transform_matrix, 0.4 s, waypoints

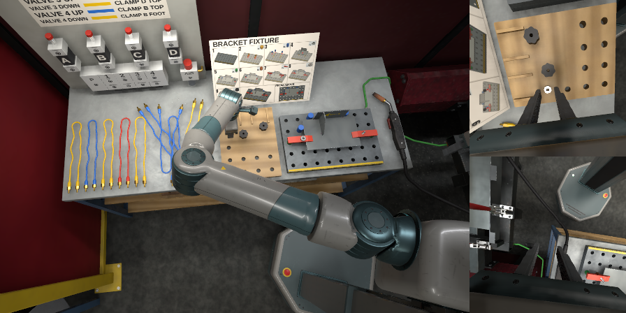R 486 -182 161, 0 0 -100, -34 94 0, 46. L 413 644 41, 0 0 -100, -94 -33 0, 34. Base. Camera -40 532 1199, 29 6 -96, 24 -97 2
right matrix: -0.940 -0.342 0.002 0.486 -0.342 0.940 -0.003 -0.182 -0.001 -0.004 -1.000 0.161; gripper: 0.046
left matrix: 0.331 -0.944 -0.003 0.413 -0.944 -0.331 -0.004 0.644 0.003 0.005 -1.000 0.041; gripper: 0.034
base: 0.000 0.000 0.000

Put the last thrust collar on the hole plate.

left matrix: 0.333 -0.943 -0.002 0.413 -0.943 -0.333 -0.001 0.644 0.000 0.003 -1.000 0.039
